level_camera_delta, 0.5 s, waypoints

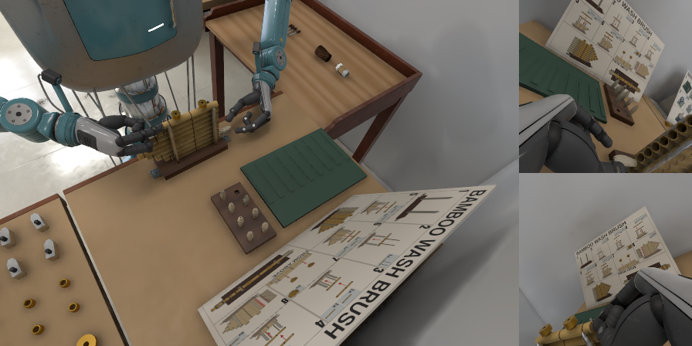R -165 452 385, 83 24 51, 54 -10 -83, 0, tips 21 44 80, 17 48 124, 6 43 75. L -12 543 496, -78 21 -59, -62 -18 76, 12, tips 15 -28 124, 15 -66 125, 6 -44 72. Base. Camera 586, 7 84 54, 100 -9 0

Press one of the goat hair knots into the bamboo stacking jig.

R501500501500500501500t501500501i500498499m500500500 L523469466519509461499t500500500i500500500m500500502 B500500500
